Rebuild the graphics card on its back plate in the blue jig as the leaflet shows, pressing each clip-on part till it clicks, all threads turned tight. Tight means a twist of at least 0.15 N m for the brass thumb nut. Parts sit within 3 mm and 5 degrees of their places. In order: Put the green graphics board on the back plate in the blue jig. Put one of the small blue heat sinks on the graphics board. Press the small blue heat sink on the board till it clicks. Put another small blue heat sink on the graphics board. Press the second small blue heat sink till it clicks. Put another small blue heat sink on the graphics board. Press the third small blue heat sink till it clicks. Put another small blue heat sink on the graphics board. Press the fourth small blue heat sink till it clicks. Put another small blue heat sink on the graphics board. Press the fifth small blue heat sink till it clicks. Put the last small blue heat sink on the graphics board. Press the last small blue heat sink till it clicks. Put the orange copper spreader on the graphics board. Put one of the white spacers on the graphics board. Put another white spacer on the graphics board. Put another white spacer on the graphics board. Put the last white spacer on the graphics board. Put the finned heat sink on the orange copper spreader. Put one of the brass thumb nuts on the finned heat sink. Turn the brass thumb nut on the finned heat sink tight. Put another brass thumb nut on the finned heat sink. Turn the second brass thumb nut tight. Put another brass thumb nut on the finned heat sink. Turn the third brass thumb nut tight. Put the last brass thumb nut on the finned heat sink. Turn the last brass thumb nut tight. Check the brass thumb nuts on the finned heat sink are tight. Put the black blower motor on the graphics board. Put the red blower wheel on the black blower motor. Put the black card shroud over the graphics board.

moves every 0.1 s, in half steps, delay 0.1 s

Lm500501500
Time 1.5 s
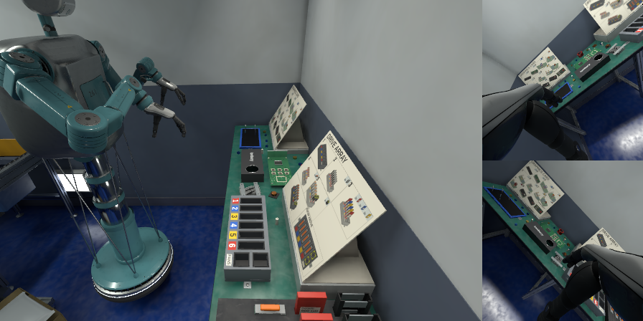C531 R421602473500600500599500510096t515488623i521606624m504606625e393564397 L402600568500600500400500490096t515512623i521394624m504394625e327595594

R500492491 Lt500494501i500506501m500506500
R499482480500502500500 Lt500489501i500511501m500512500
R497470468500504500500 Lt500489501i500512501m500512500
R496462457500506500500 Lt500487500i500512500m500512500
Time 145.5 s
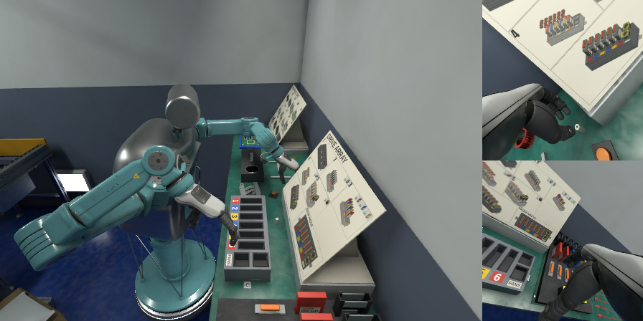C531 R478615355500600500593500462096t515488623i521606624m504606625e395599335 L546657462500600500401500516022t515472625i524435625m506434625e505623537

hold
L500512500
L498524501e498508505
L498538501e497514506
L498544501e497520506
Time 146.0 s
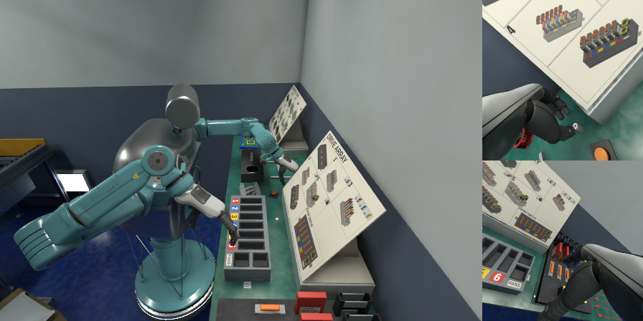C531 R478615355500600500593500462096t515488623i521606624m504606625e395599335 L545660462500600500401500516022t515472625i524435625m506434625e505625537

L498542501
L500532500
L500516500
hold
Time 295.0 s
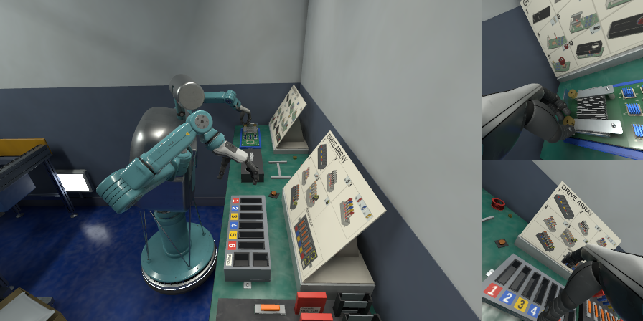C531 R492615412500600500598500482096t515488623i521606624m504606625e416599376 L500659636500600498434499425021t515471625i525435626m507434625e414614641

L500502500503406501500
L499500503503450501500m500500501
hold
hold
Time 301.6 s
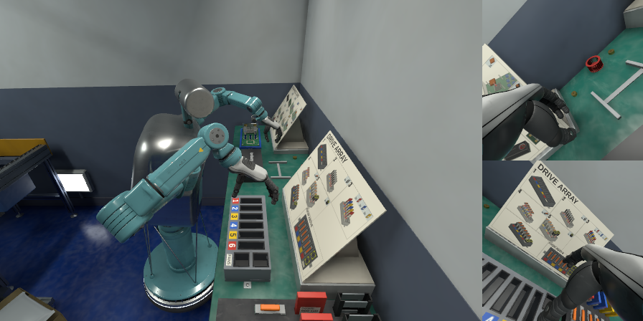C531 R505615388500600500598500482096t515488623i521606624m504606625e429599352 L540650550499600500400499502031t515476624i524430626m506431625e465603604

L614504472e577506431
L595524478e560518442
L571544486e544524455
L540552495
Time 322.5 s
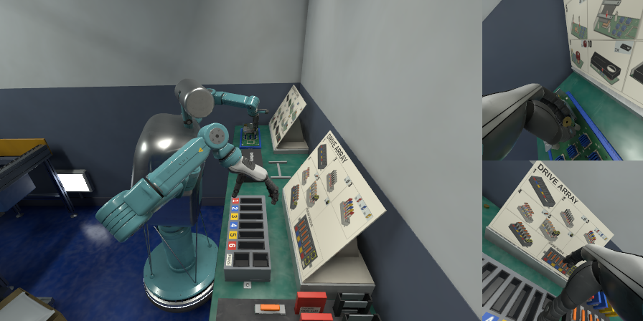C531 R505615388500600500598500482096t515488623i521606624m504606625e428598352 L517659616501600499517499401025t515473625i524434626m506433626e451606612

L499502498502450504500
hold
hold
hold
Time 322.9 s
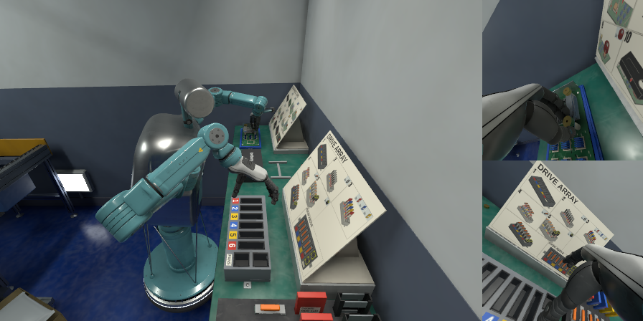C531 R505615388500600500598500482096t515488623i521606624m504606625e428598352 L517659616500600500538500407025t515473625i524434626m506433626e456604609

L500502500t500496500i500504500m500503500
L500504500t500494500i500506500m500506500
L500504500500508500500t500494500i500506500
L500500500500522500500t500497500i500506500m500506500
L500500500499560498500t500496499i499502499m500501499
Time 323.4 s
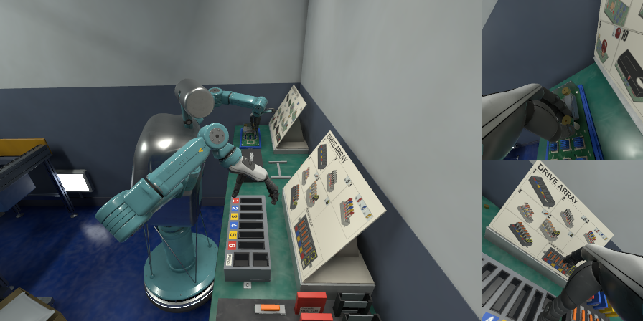C531 R505615388500600500598500482096t515488623i521606624m504606625e428598352 L517660616499600500534500406017t515469625i524438626m506438626e456605609

L500500500497596499500t500491497i499504498m500503498
L500500500498616501500t501486495i499506497m500505497
L500500500500622500500t501486495
L499500498499624498500t500486496i499507498m500506498
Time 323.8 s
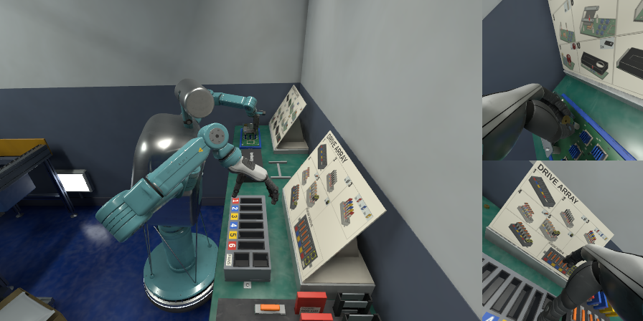C531 R505615388500600500598500482096t515488623i521606624m504606625e428598352 L517660616499600500457499410014t516468624i524439625m506439625e436610616

L499498498499622498500
L500498500499614498500
L500500500499606498500t500488496m500507497
L500500500499602498500
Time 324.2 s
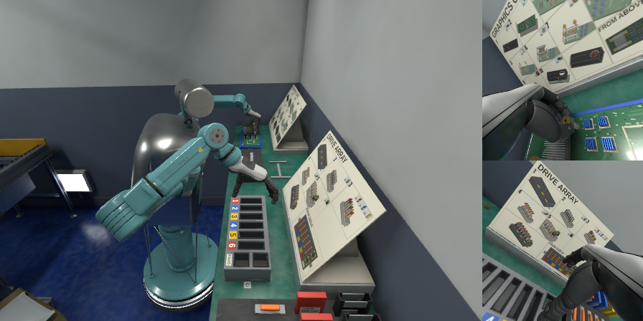C531 R505615388500600500598500482096t515488623i521606624m504606625e428598352 L516660616499600500408499462014t515467624i524439625m506438625e423616617

L500500500499600498500
L500498500500598500500
L500498500500600500500e544480502
L500500500500602500500
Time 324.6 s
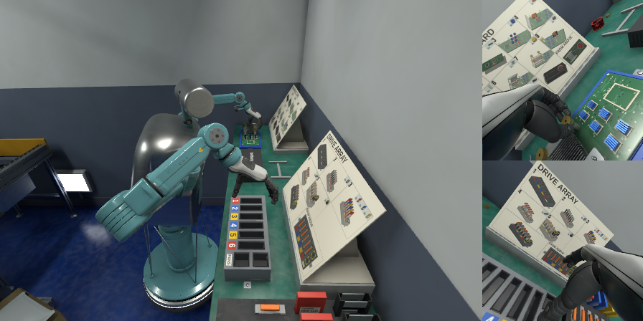C531 R505615388500600500598500482096t515488623i521606624m504606625e428598352 L516660616499600500405499531014t515468624i524439625m506439625e423616617

L500498500500608500500e583470491
L500498500500614500500
L501498497499586498500
L501498497499540498500
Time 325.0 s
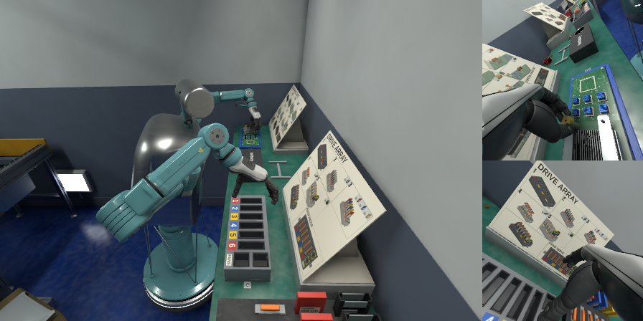C531 R505615388500600500598500482096t515488623i521606624m504606625e428598352 L516660616499600500453500588014t515468624i524439625m506439625e440611616

hold
hold
L499498498500500500500t501486496m500505498
hold
Lt501491498i499504499m500503499
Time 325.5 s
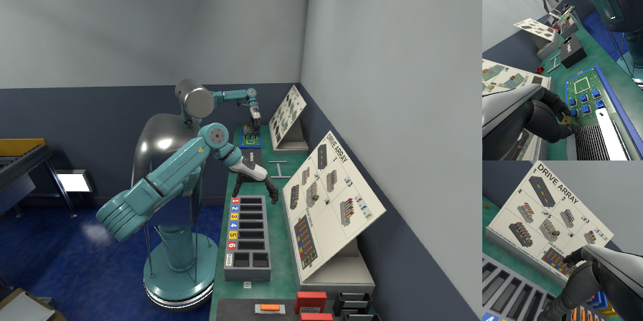C531 R505615388500600500598500482096t515488623i521606624m504606625e428598352 L516660616500600500462500592014t515468624i524440625m506439625e445611614

L500496500500498500500t500498500i500501500m500501500
L500496500501482502500t500501500i500499500m500499500
L500496500503438501500t500501500i500498500m500499500
L498496501502400499500t500502499m500498499
L497496499499392498500i500497500m500497500
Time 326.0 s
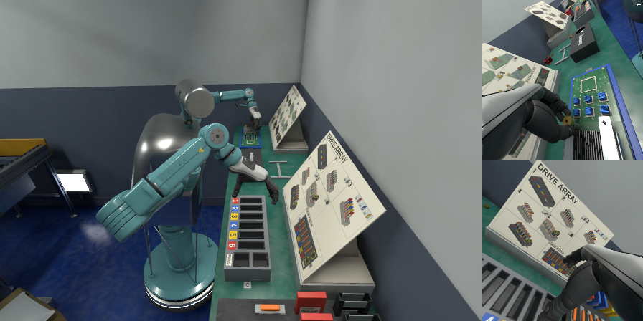C531 R505615388500600500598500482096t515488623i521606624m504606625e428598352 L516659616499600501437499578018t515470625i525438625m506437626e440611616

L500498500499396498500t500503500i500497500m500497500
L502500499499400498500t500502500m500498500
L502500499499402498500i500498500
L502500499499404498500
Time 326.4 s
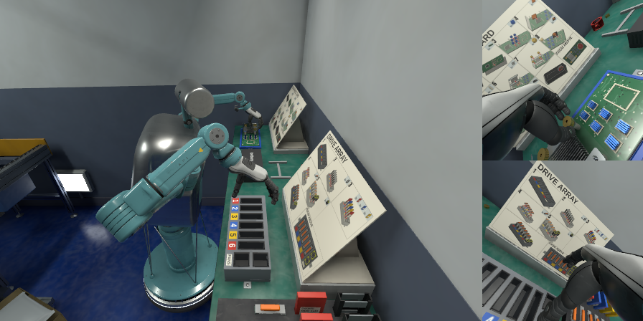C531 R505615388500600500598500482096t515488623i521606624m504606625e428598352 L516659616499600500400499506024t515473624i525435625m506434625e421616617

L500500500500402500500i499499500
L500500500500398500500
Re500500500 L503498501500390500500e551470498
L503498501502382499500
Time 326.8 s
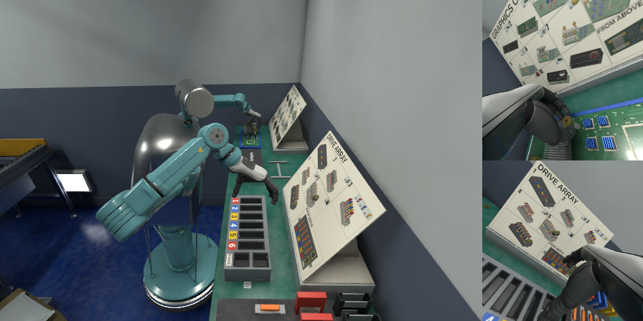C531 R505615388500600500598500482096t515488623i521606624m504606625e428598352 L516659615499600499416499446024t515473624i524434625m506434625e423616617

L501498502502376499500
L501502502501374502500e610454477
L501502502501374502500
L500500500501376502500
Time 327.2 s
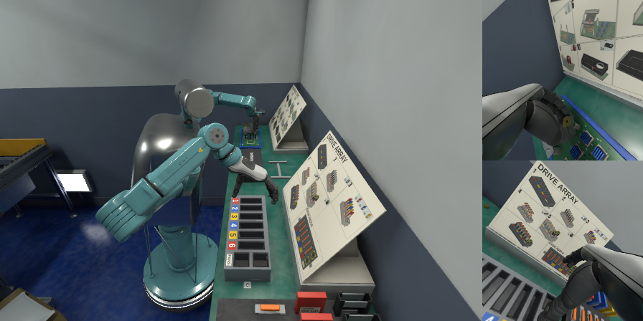C531 R505615388500600500598500482096t515488623i521606624m504606625e428598352 L517659616501600499499499400024t515473624i524434625m506434625e446606613

L499502498501410502500e577488469
L499502498501458502500
L500500500
hold
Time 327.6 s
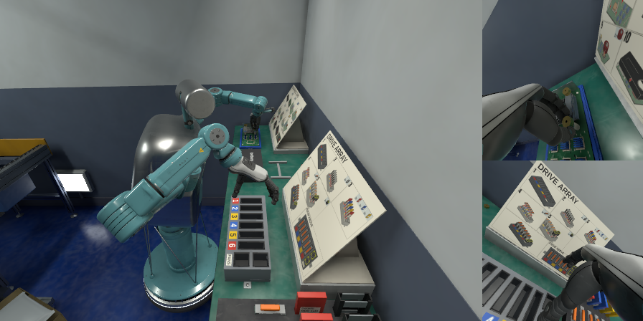C531 R505615388500600500598500482096t515488623i521606624m504606625e428599352 L517659616500600500538500408024t515473624i524434625m506434625e456604609

hold
L500504500t500497500i500504500m500504500
Lt500496500i500505500m500505500
L498502501500508500500i500505500m500505500
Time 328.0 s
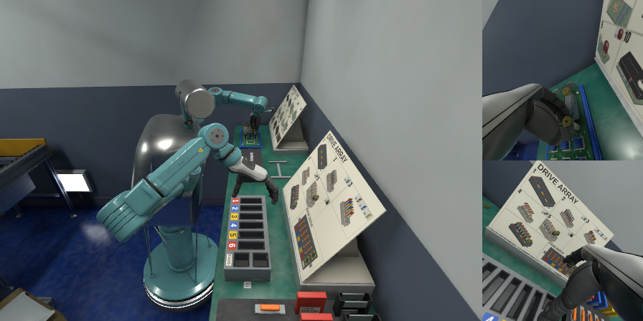C531 R505615388500600500598500482096t515488623i521606624m504606625e428599352 L517659616500600500538500407022t515472624i524435626m506435625e456604609

L500502500500522500500t500496500i500506500m500505500
L500502500498560501500t500499499i500501499m500501499
L500500500498598501500t500493498i499503498m500503498e419512531
L499500498500618500500t501489497i499504498m500505497
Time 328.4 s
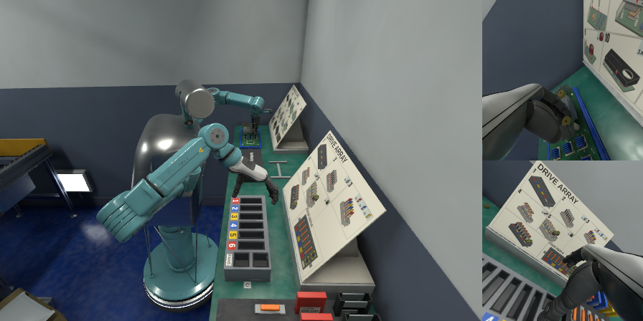C531 R505615388500600500598500482096t515488623i521606624m504606625e428599352 L517660616499600499509499400017t515470624i524439625m506438625e452605611

L499500498499620498500t501488497i499505499
L499500498499622498500t500489497i499506499m500505498
L500500500499622498500
L498500501499614498500i499506498
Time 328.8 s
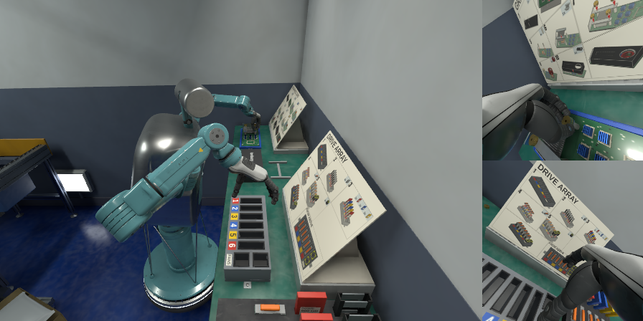C531 R505615388500600500598500482096t515488623i521606624m504606625e428598352 L517660616499600500430499429015t516468624i523439625m506439625e431612617

L498500501499606498500
L500500500499602498500
L500498500499600498500
L500500500500598500500
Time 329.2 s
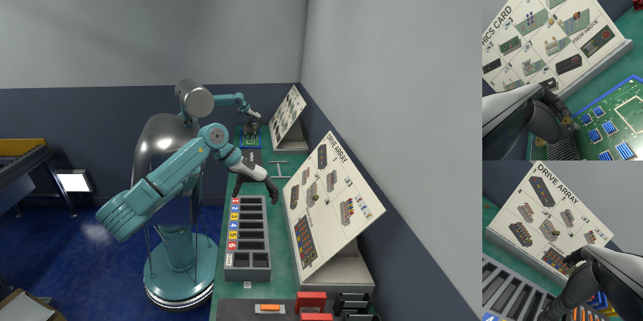C531 R505615388500600500598500482096t515488623i521606624m504606625e428598352 L516660616499600500400499497014t516468624i523439625m506439625e421617617

L500500500500598500500
Re500500500 L498500501500600500500e563472496
L498498501500608500500
L500498500500616500500
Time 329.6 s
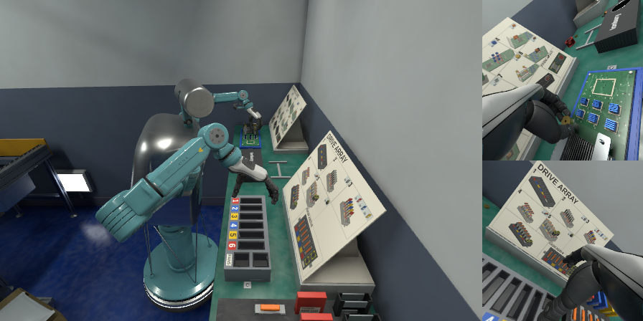C531 R505615388500600500598500482096t515488623i521606624m504606625e428598352 L516660616500600501423499563014t515468624i523439625m506439625e429614617

L502498499499588498500
L502498499499540498500
hold
hold
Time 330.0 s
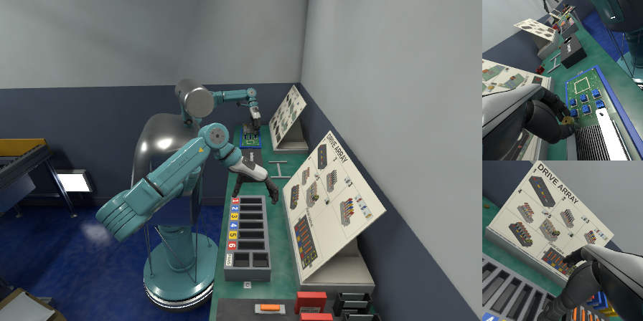C531 R505615388500600500598500482096t515488623i521606624m504606625e428598352 L516660616500600500462500592015t516469624i523439625m506439625e445610614

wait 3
L501498497
hold
hold
L500496500t499490497i500505499m500504499
L500494500500490500500t500495499i500502500m500502500
L500494500501448502500t500501500i499500500m500500499
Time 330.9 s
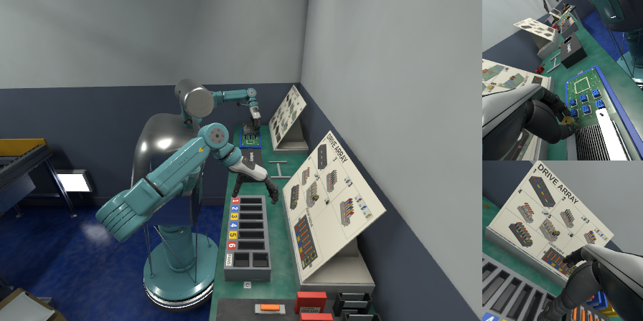C531 R505615388500600500598500482096t515488623i521606624m504606625e428598352 L516660616500600500461500592015t516469624i524439625m506439625e445610614

L500494500501404502500t500501500i499499500m500499500
L499496498499390498500t500502500i500498500m500498500
L499498498499396498500t500502500i500498500m500498500
L500500500499400498500
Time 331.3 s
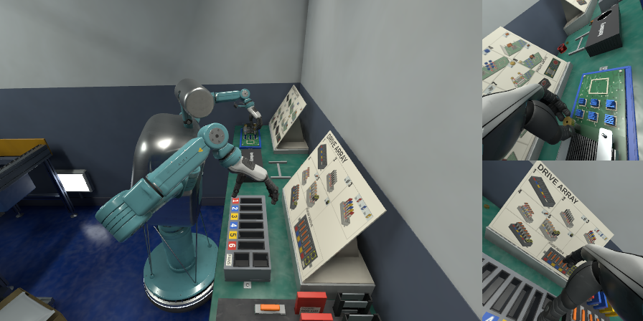C531 R505615388500600500598500482096t515488623i521606624m504606625e428598352 L516659616499600501419499559018t515471624i523438626m507437625e430613617

L502500499501402497500t501500500
L500500500499404498500t501500500i500498500m500498500
L500500500500402500500t500501500i500498500
L500500500500398500500i500498500
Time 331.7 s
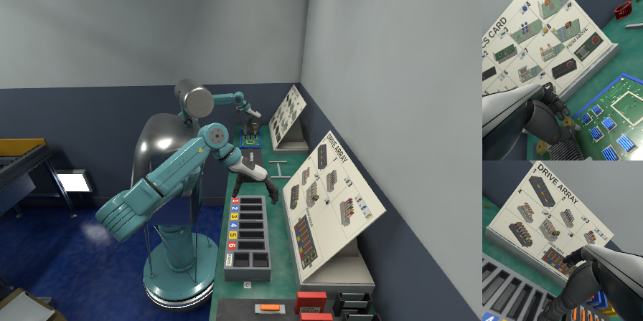C531 R505615388500600500598500482096t515488623i521606624m504606625e428598352 L516659615500600500400500493021t516472624i523436626m507435625e421617617

Re498500501 L502500499500392500500e546472498
L503500501500384500500
L502498504502376499500
L501502502501374502500e611452479
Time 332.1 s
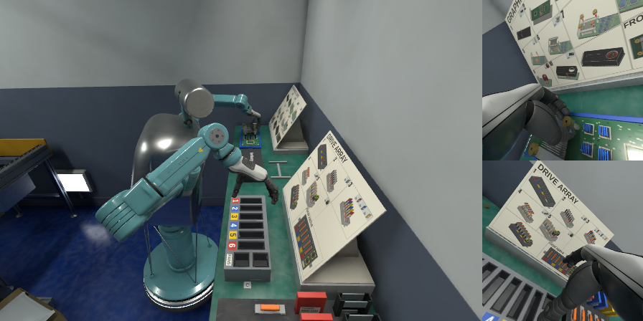C531 R505615388500600500598500482096t515488623i521606624m504606625e428598352 L517658615500600499433499425024t515473624i523434626m507434625e429612617

L501500502501374502500
L501500502501374502500
L500502500501402502500e582484467
L499502498499450503500
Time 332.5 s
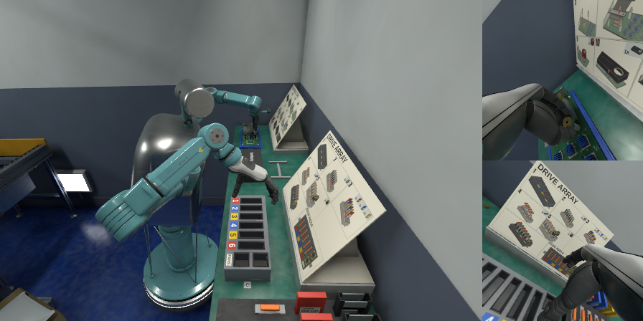C531 R505615388500600500598500482096t515488623i521606624m504606625e428598352 L517659616501600500517499401024t515473624i523434626m507434625e451604611

hold
L497500499501498502500
hold
hold
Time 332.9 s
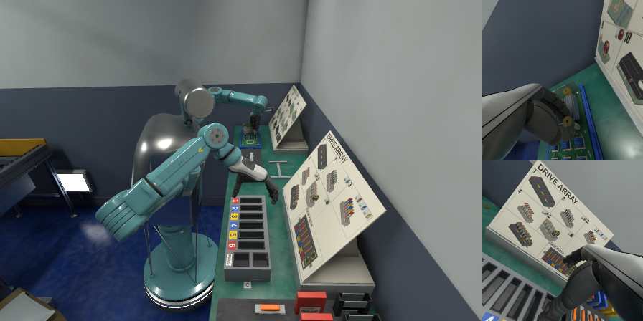C531 R505615388500600500598500482096t515488623i521606624m504606625e428598352 L517659616500600500538500408024t515473624i523434626m507434625e456603609

hold
hold
L500502500
hold
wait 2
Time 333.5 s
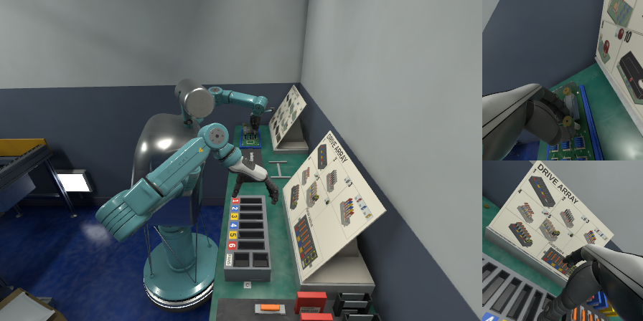C531 R505615388500600500598500482096t515488623i521606624m504606625e428598352 L517659616500600500538500408024t515473624i523434626m507434625e456603609

L501502502t500495500i500506500m500505500
L501504502
L500504500500508500500i500506500m500505500
L500502500500522500500t499500500i500502499m500501500
L500500500498560501500t500495499i500503499m500502499
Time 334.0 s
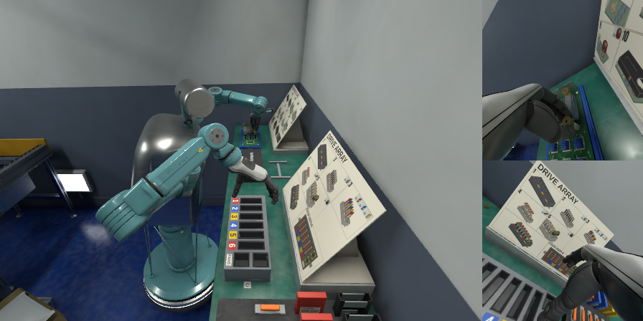C531 R505615388500600500598500482096t515488623i521606624m504606625e428598352 L517659616500600500534500406017t516470624i524439626m507438626e456604609

L500500500498598501500t500490497i499505498m500504498
L497500499499618498500t501487496i499506498m499506497e397526535
L499500498499622498500
L499500498500622500500t500488496i499507498m500506498
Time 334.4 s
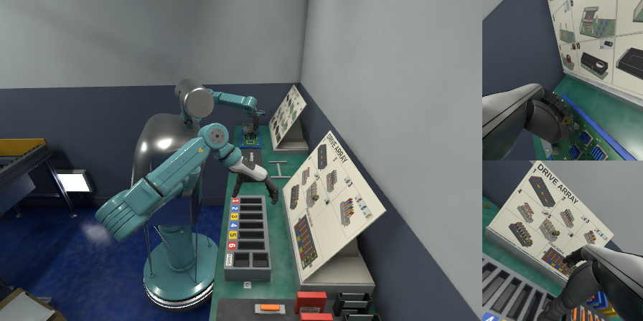C531 R505615388500600500598500482096t515488623i521606624m504606625e428598352 L517660616499600500457499410014t516468624i524439625m506439625e436609616

L499500498500620500500m500506498
L498500501499614498500
L498500501499608498500
L498500501499602498500
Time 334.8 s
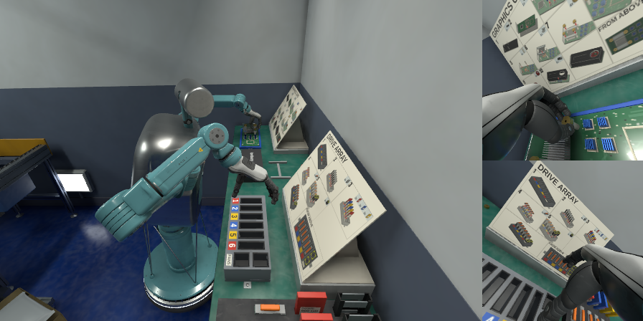C531 R505615388500600500598500482096t515488623i521606624m504606625e428598352 L516660615499600501408499462014t516468624i524440625m506439625e423615617

L500498500497598499500
L500500500497598499500
L500500500500600500500
L500500500500602500500e564472498
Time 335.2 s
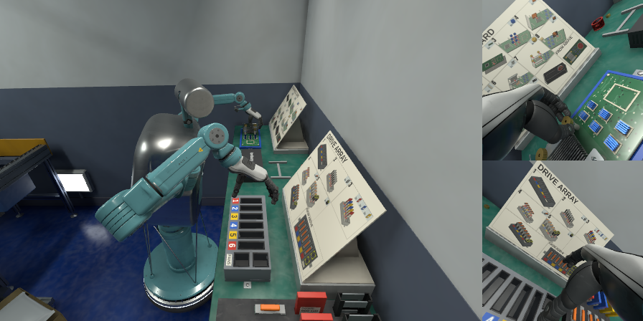C531 R505615388500600500598500482096t515488623i521606624m504606625e428598352 L516660616499600500408499540014t516468624i524440625m506439625e425615617

Re505506497 L500500500500608500500
L500498500499614498500e605470482
L502498499499586498500
L502498499500542500500
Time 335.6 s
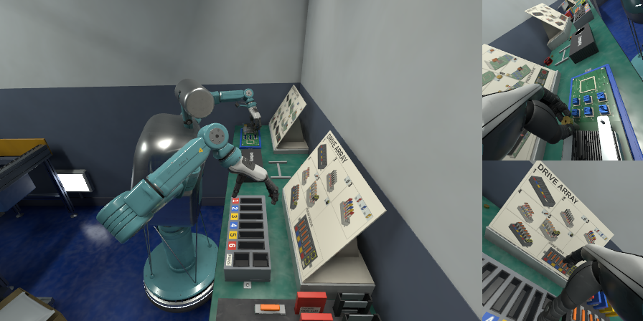C531 R505615388500600500598500482096t515488623i521606624m504606625e429599352 L516660616500600499457501590014t516469624i524440625m506439625e444610614

hold
hold
L500498500502500499500t498488497m500505498
hold
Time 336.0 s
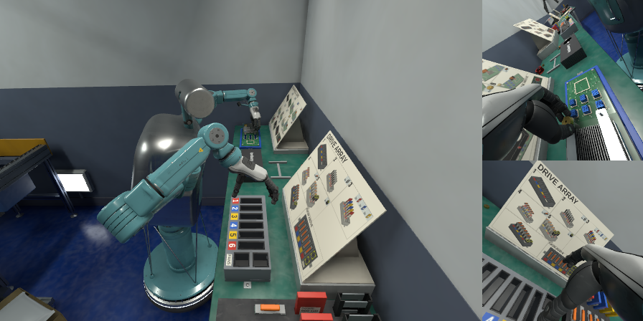C531 R505615388500600500598500482096t515488623i521606624m504606625e429599352 L516660616500600500462500593014t516469624i524440625m506439625e446609614

hold
hold
L500498500500498500500t499489497i499505498m500504498
L500496500500488500500t500495498i500502499m500502499
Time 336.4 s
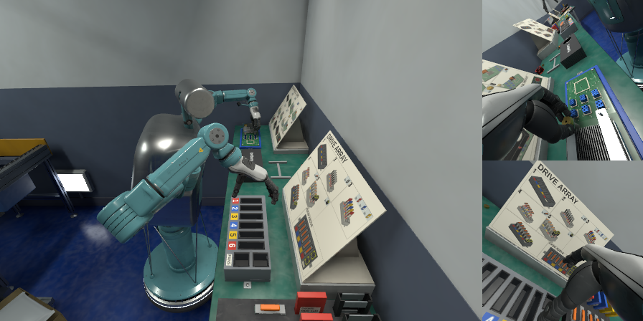C531 R505615388500600500598500482096t515488623i521606624m504606625e429599352 L516660616500600500462500592014t515469624i524440625m506439625e445609614

L500496500500446500500t500501500i500499500m500499500
L500496500501406502500t500501500i500499500
L499496498500392500500t500502500i500498500m500499500
L500498500499396498500t500502500i500498500m500499500
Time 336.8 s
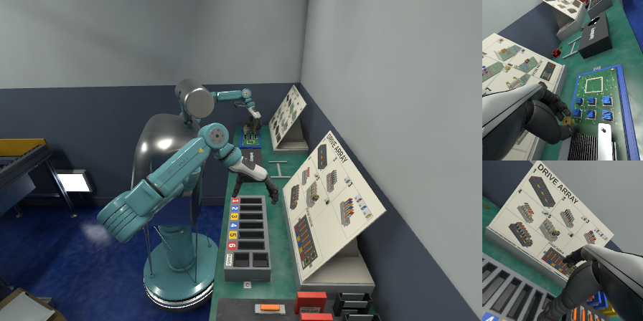C531 R505615388500600500598500482096t515488623i521606624m504606625e429599352 L516659616499600501419499559018t515470624i524438625m506437626e430613617

L500500500499400498500t500503500i500497500m500498499
L500500500499402498500t500501500m500498499
L502498499499402498500
L500500500500402500500i500498500m500499500
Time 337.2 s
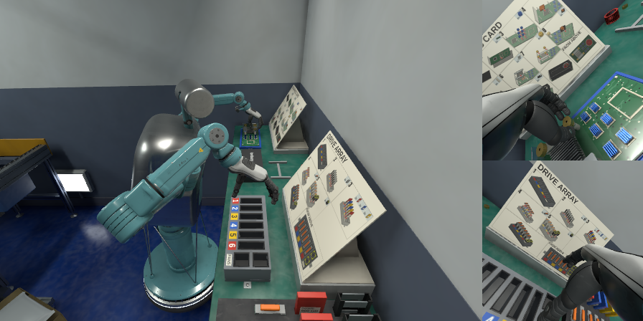C531 R505615388500600500598500482096t515488623i521606624m504606625e429599352 L516659616500600500400500501022t515472624i524436625m506435625e422616617

L500500500500398500500
L502500499500392500500e547470500
L503500501500384500500
Re500498500 L503498501502378499500e595446487
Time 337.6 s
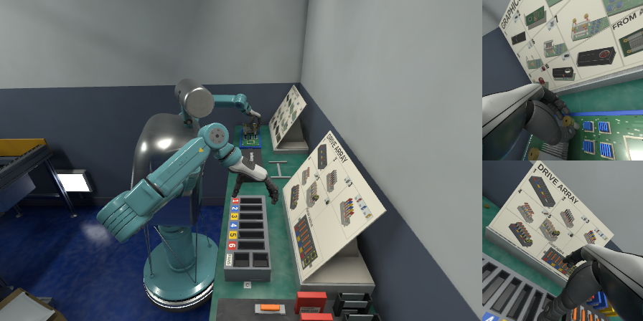C531 R505615388500600500598500482096t515488623i521606624m504606625e429599352 L516659615499600499426499433023t515472624i524434625m506434625e425614617

L501502502501374502500
L502500504501374502500e612454469
L499502503501374502500
L498500501502400504500
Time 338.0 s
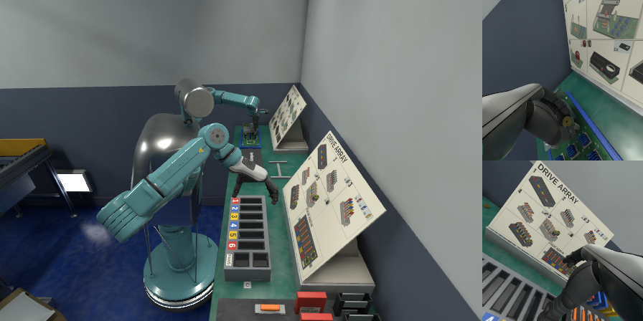C531 R505615388500600500598500482096t515488623i521606624m504606625e429599352 L517659616501600499505499400023t515472624i524434625m506434625e445605613

L499502498502448504500
hold
hold
hold
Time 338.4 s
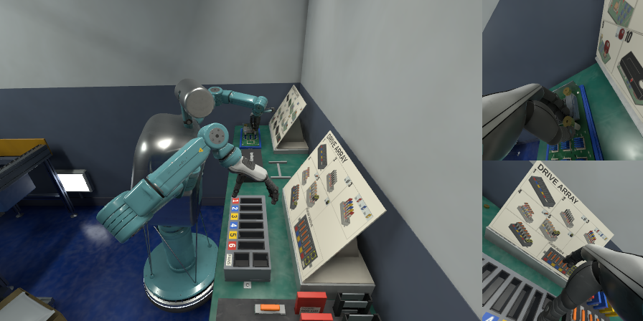C531 R505615388500600500598500482096t515488623i521606624m504606625e429599352 L517659616500600500538500408023t515472624i524434625m506434625e456603609

L500502500t500498500i500503500m500502501
L500502500t500495500i500505500m500504501
L500502500500508500500i500505500
L500502500500522500500t500496500i500505500m500505500
L500502500497560499500t500499500i500501500m500501500e450500521
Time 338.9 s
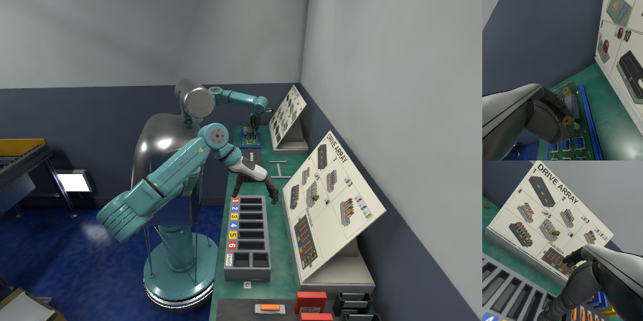C531 R505615388500600500598500482096t515488623i521606624m504606625e429599352 L517659616500600500536501407017t515470624i524438626m506437626e456603609

L500502500497598499500t500495499i499503499m500503499
L499500498500618500500t501490497i499505498m500504498
L499500498500622500500t501487496i499506498m500506497
L499500498500622500500
